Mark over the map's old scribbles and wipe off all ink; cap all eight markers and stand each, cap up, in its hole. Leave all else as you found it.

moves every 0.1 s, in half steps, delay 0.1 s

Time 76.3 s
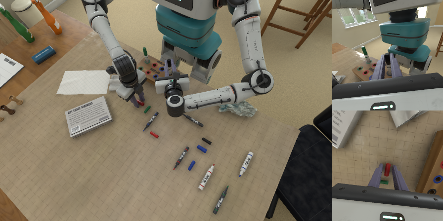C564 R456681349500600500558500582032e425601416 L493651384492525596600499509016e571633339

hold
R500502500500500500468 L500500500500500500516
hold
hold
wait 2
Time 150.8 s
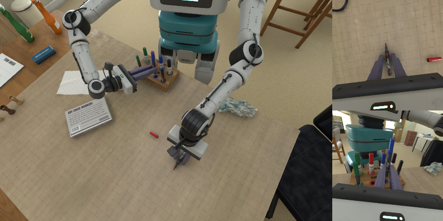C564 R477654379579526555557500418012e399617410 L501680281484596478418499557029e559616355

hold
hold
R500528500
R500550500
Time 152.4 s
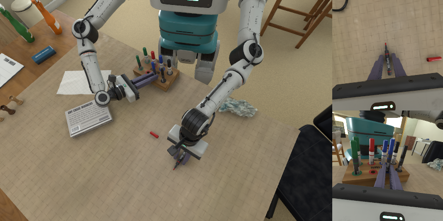C564 R477667379580519557558499418012e405625407 L501680282484596478418500557029e559616355

R500514500
R500500500495502510500
R500484500495502510500
R500470500497500505500
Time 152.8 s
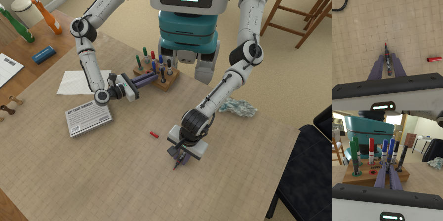C564 R477667379580523556557500418012e403624408 L501680281484596478418499557028e559616355

R500466500497500503500
R500472500
R500482500498500501500
R500492500
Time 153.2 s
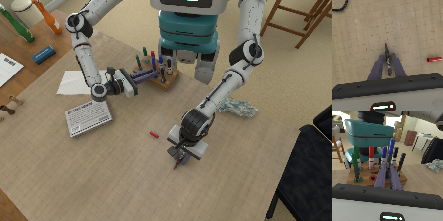C564 R477660379579526555557500418012e401620410 L501680281484596478418499557029e559616354

hold
hold
R501502502
R503506503
R503514503
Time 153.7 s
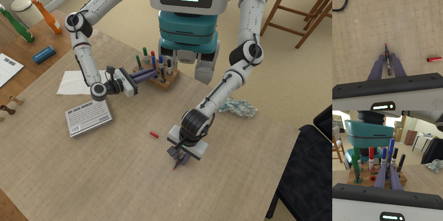C564 R477660379579526555557500418012e400620410 L501680281484596478418499557029e559616355

R501520502
R500528500503500497500
R499542498505500496500
R499556498503500497500
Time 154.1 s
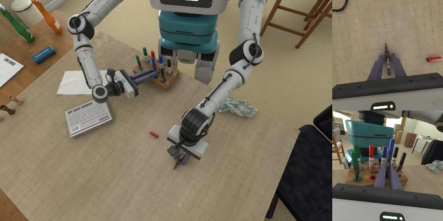C564 R477662379580522556558499418013e402622409 L501680282484596478418500557029e559616355

R498552501502500499500
R498536501
R500526503501500504500
hold
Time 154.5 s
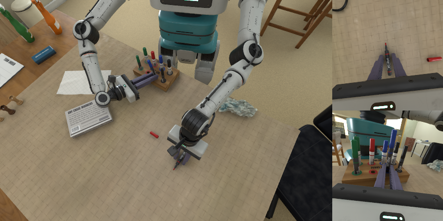C564 R477667379581517557558498418012e405627408 L501680282484596478418500557029e559616355

hold
R501520502
R501514502496502511500
R503500503495502512500
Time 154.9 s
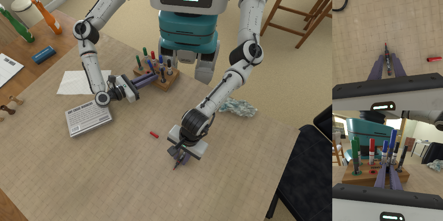C564 R477667379581517557558499418012e405627408 L501680281484596478418499557029e559616355

R503484503495500510500
R503470503497500505500
R500468500497500505500
R500474500
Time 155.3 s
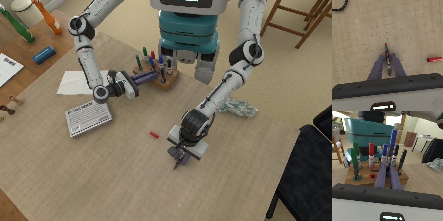C564 R477663379580525555557500418012e402623410 L501680281484596478418499557029e559616355

R500482500498500501500
hold
hold
hold
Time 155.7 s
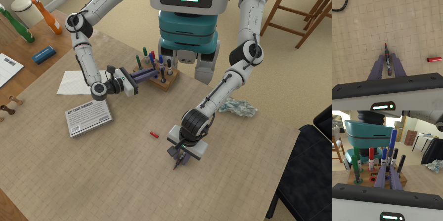C564 R477660379579526555557500418012e400621410 L501680281484596478418499557029e559616354

R492496494
R483490486498500501500
R471488472495500507500
R461494457489500518500
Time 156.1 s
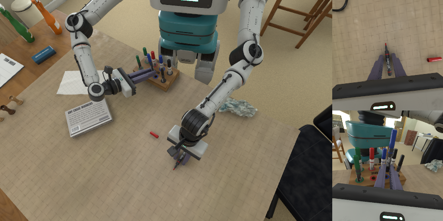C564 R474658377579527555557499418012e400620410 L501680281484596478418499557029e559616355

R460506439479500537500e512448471
R463520426466500556500e514428467
R465528417458500568500
R464532412454502572500
